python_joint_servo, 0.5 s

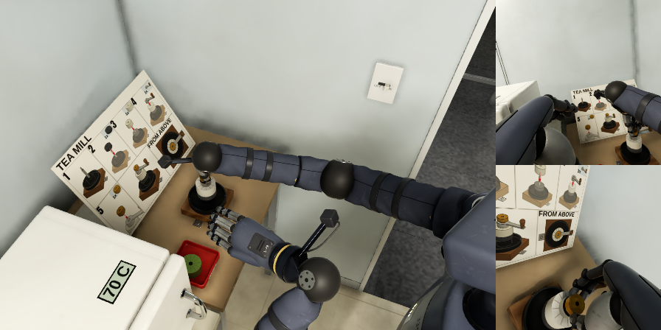R joints 69 9 -51 53 14 -95 77, 727 -183 142, 0 1 -100, 63 -77 0, 18, tips 8 30 123, 25 63 124, 6 64 125, -10 41 57, -22 42 51. L joints 52 10 -49 136 -1 -108 77, 481 -6 333, 52 -42 -74, -85 -26 -45, 96, tips 15 12 123, 21 -106 124, 4 -106 125, -13 -107 122, -28 -104 102. Torso joints 691. Camera 211 401 1109, 35 -54 -77, -84 -54 0
right.servo_j([1.198, 0.155, -0.884, 0.917, 0.248, -1.662, 1.339])
right.gripper.move(0.018)
right.move_thumb(0.008, 0.030, 0.123)
right.move_index(0.025, 0.063, 0.124)
right.move_middle(0.006, 0.064, 0.125)
right.move_ring(-0.010, 0.041, 0.057)
right.move_little(-0.022, 0.042, 0.051)
left.servo_j([0.900, 0.183, -0.863, 2.379, -0.025, -1.883, 1.341])
left.gripper.move(0.096)
left.move_thumb(0.015, 0.012, 0.123)
left.move_index(0.021, -0.106, 0.124)
left.move_middle(0.004, -0.106, 0.125)
left.move_ring(-0.013, -0.107, 0.122)
left.move_little(-0.028, -0.104, 0.102)
torso.move(0.691)

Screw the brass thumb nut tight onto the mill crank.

right.servo_j([1.238, 0.081, -0.871, 0.774, 0.203, -1.714, 1.467])
right.gripper.move(0.003)
right.move_thumb(0.025, 0.063, 0.108)
right.move_index(0.022, 0.049, 0.120)
right.move_middle(0.006, 0.048, 0.117)
right.move_ring(-0.010, 0.043, 0.056)
right.move_little(-0.021, 0.042, 0.051)
left.servo_j([0.899, 0.184, -0.861, 2.378, -0.023, -1.882, 1.341])
